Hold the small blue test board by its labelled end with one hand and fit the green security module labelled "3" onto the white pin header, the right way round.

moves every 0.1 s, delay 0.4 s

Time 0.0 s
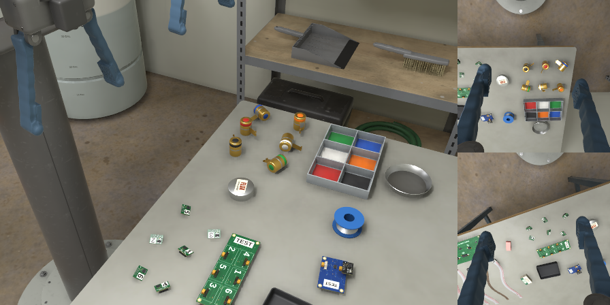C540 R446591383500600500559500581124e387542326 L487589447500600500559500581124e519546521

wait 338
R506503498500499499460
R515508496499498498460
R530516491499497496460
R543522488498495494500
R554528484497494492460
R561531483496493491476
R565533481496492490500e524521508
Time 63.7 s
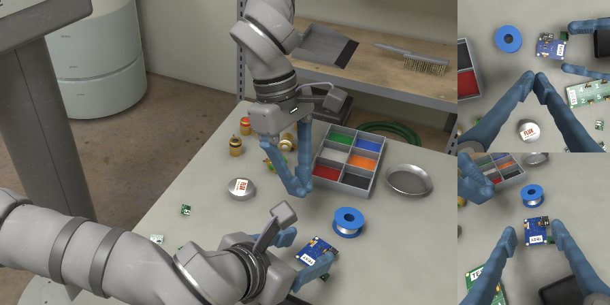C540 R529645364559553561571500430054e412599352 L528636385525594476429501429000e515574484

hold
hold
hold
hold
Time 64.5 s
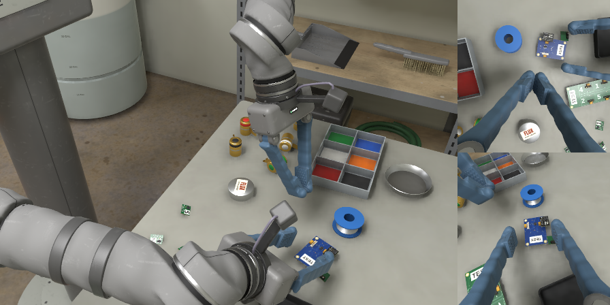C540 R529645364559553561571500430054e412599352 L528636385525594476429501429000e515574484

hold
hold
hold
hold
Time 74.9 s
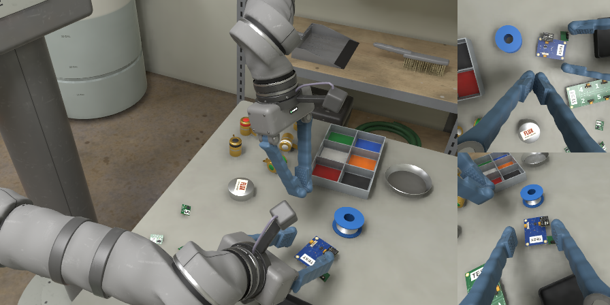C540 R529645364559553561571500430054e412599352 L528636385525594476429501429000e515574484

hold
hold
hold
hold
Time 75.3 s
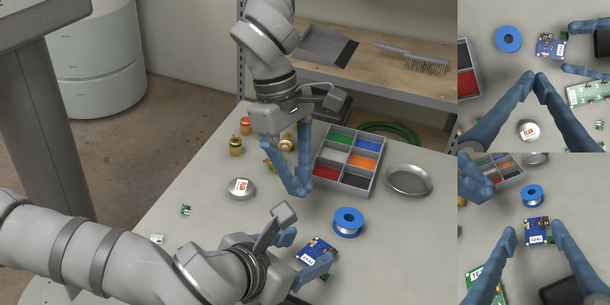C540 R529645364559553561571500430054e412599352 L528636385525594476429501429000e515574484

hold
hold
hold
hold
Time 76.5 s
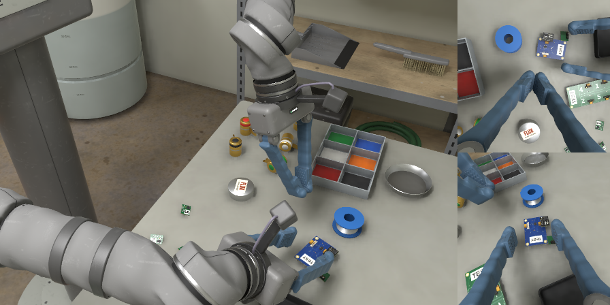C540 R529645364559553561571500430054e412599352 L528636385525594476429501429000e515574484

hold
hold
hold
hold
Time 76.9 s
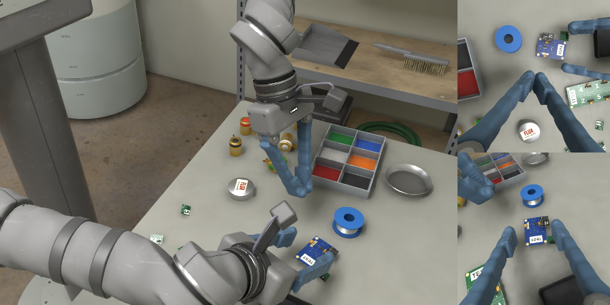C540 R529645364559553561571500430054e412599352 L528636385525594476429501429000e515574484

hold
hold
hold
hold
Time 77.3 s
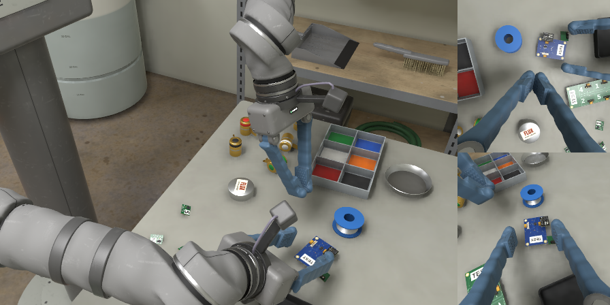C540 R529645364559553561571500430054e412599352 L528636385525594476429501429000e515574484

hold
hold
hold
hold
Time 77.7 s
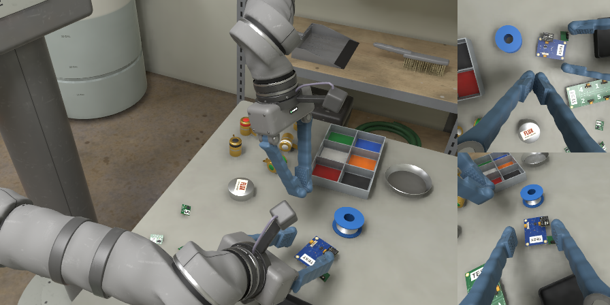C540 R529645364559553561571500430054e412599352 L528636385525594476429501429000e515574484

hold
hold
hold
hold
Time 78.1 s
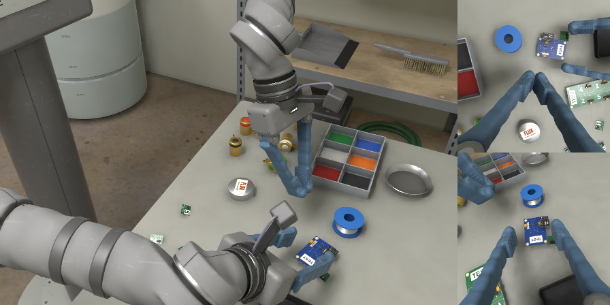C540 R529645364559553561571500430054e412599352 L528636385525594476429501429000e515574484

hold
hold
hold
hold
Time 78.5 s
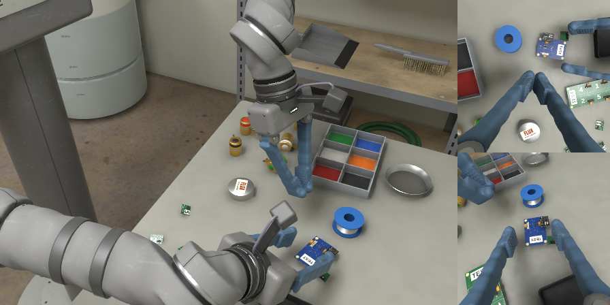C540 R529645364559553561571500430054e412599352 L528636385525594476429501429000e515574484

hold
hold
hold
hold
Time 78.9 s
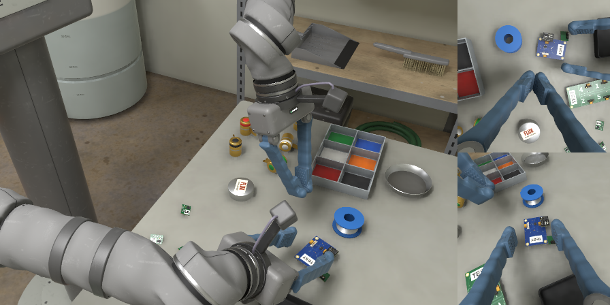C540 R529645364559553561571500430054e412599352 L528636385525594476429501429000e515574484

hold
hold
hold
hold
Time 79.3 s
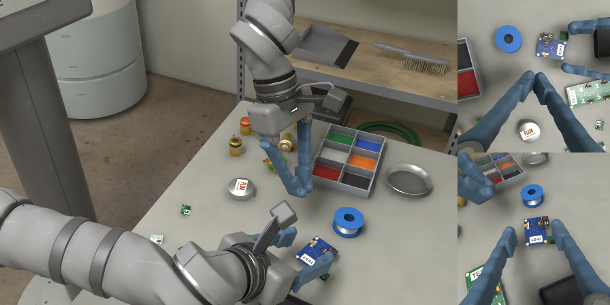C540 R529645364559553561571500430054e412599352 L528636385525594476429501429000e515574484

hold
hold
hold
hold
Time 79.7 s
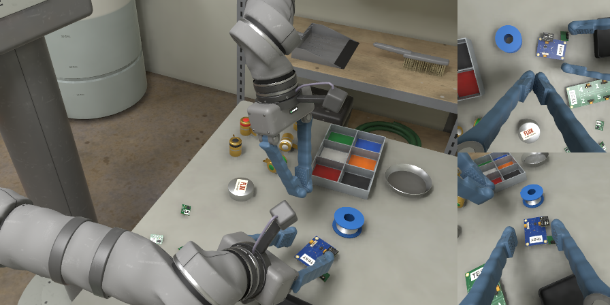C540 R529645364559553561571500430054e412599352 L528636385525594476429501429000e515574484

hold
hold
hold
hold
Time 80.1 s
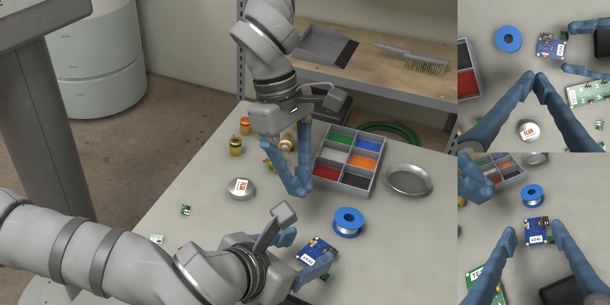C540 R529645364559553561571500430054e412599352 L528636385525594476429501429000e515574484

hold
hold
hold
hold
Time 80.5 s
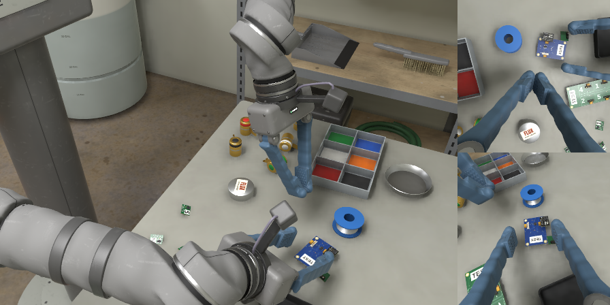C540 R529645364559553561571500430054e412599352 L528636385525594476429501429000e515574484

hold
hold
hold
hold
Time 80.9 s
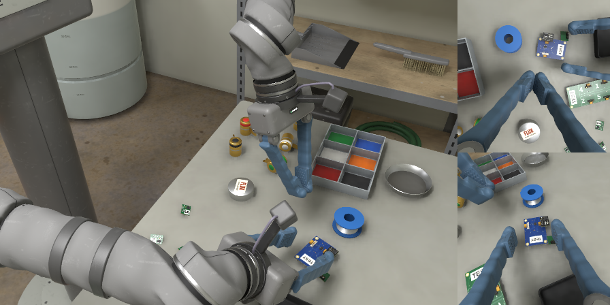C540 R529645364559553561571500430054e412599352 L528636385525594476429501429000e515574484

hold
hold
hold
hold
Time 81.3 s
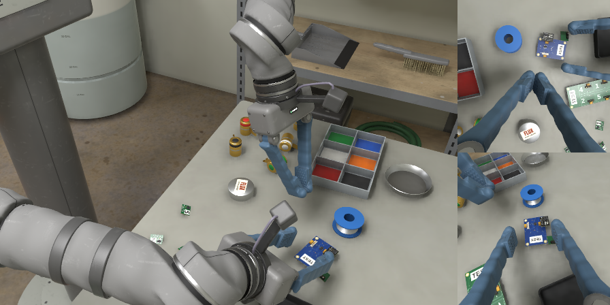C540 R529645364559553561571500430054e412599352 L528636385525594476429501429000e515574484

hold
hold
hold
hold
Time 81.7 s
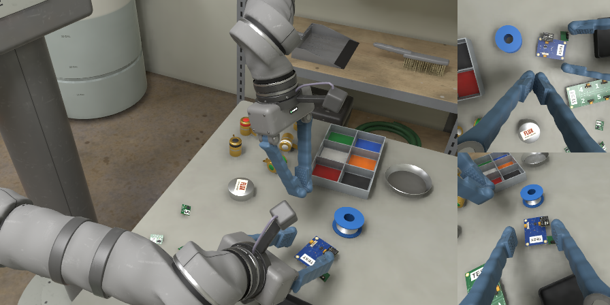C540 R529645364559553561571500430054e412599352 L528636385525594476429501429000e515574484

hold
hold
hold
hold
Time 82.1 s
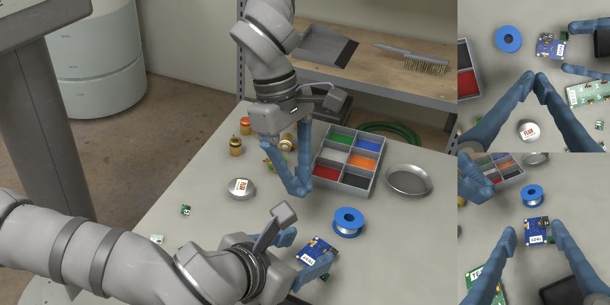C540 R529645364559553561571500430054e412599352 L528636385525594476429501429000e515574484

hold
hold
hold
hold
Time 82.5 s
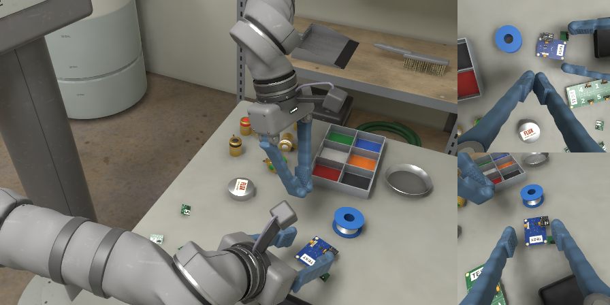C540 R529645364559553561571500430054e412599352 L528636385525594476429501429000e515574484

hold
hold
hold
hold
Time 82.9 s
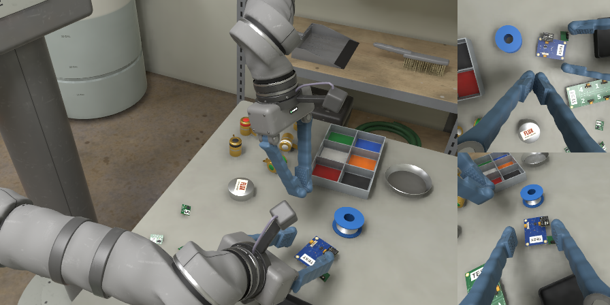C540 R529645364559553561571500430054e412599352 L528636385525594476429501429000e515574484

hold
hold
hold
hold
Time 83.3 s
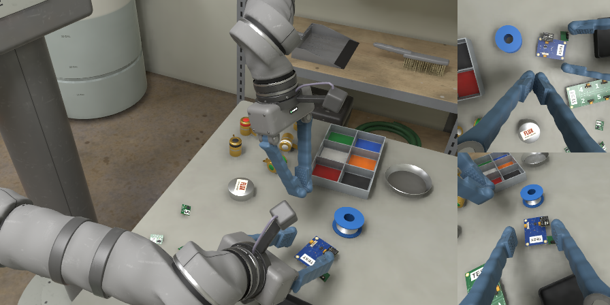C540 R529645364559553561571500430054e412599352 L528636385525594476429501429000e515574484

hold
hold
hold
hold
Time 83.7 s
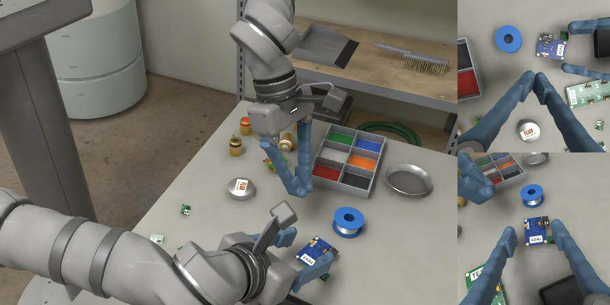C540 R529645364559553561571500430054e412599352 L528636385525594476429501429000e515574484

hold
hold
hold
hold
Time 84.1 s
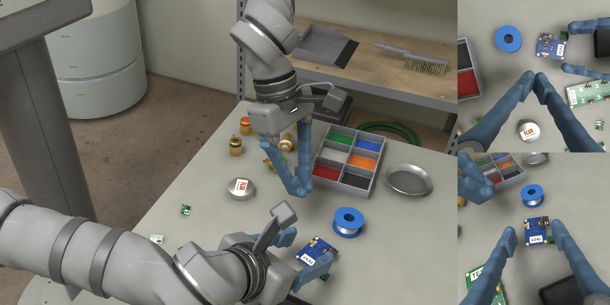C540 R529645364559553561571500430054e412599352 L528636385525594476429501429000e515574484

hold
hold
hold
hold
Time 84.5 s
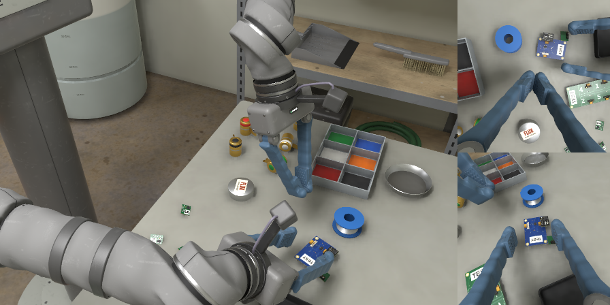C540 R529645364559553561571500430054e412599352 L528636385525594476429501429000e515574484

hold
hold
hold
hold
